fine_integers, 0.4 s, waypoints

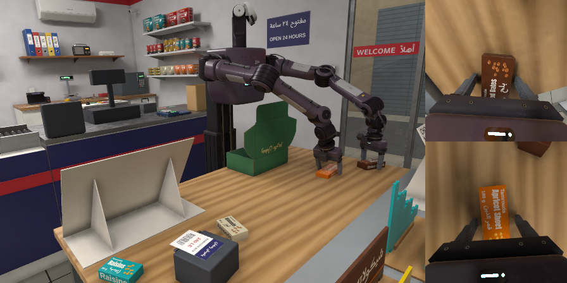R 515 93 18, -1 34 -94, 100 3 0, 84. L 621 296 16, -1 -1 -100, -90 44 0, 84. Base. Camera 1069 -1099 493, -73 64 -25, 67 74 -5
51533,9319,1765,-19928,-20586,-3515,8408,62100,29580,1561,16619,-26563,46,8430,0,0,0

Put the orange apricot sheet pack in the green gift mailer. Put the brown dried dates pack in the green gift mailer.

51530,9312,1816,-19933,-20587,-3508,5308,62101,29581,1542,16623,-26568,37,5330,7,4,1
